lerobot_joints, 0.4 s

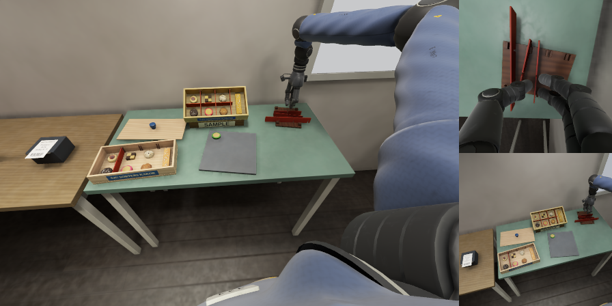R joints 113 55 -130 65 -79 22 123, 807 -725 89, -5 2 -100, 90 -43 -6, 10, tips 0 -17 177, 15 15 178, -15 15 178. Torso joints 634. Base. Camera 130 -42 630, 63 -29 -72, -42 -91 0
{"j1.pos": 112.8, "j2.pos": 55.0, "j3.pos": -130.1, "j4.pos": 65.1, "j5.pos": -79.0, "j6.pos": 21.5, "j7.pos": 122.6, "grip.pos": 6, "thumb_x.pos": 0.0, "thumb_y.pos": -17.1, "thumb_z.pos": 176.5, "index_x.pos": 15.2, "index_y.pos": 15.1, "index_z.pos": 177.6, "middle_x.pos": -15.2, "middle_y.pos": 15.4, "middle_z.pos": 178.1, "t1.pos": 633.9, "forward.pos": 0.0, "left.pos": 0.0, "turn_left.pos": 0.0}

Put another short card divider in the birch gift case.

{"j1.pos": 111.7, "j2.pos": 55.0, "j3.pos": -129.7, "j4.pos": 65.0, "j5.pos": -78.2, "j6.pos": 21.3, "j7.pos": 122.9, "grip.pos": 7, "thumb_x.pos": 0.0, "thumb_y.pos": -17.6, "thumb_z.pos": 176.9, "index_x.pos": 15.2, "index_y.pos": 16.2, "index_z.pos": 177.8, "middle_x.pos": -15.2, "middle_y.pos": 16.1, "middle_z.pos": 178.5, "t1.pos": 633.8, "forward.pos": 0.0, "left.pos": 0.0, "turn_left.pos": 0.0}
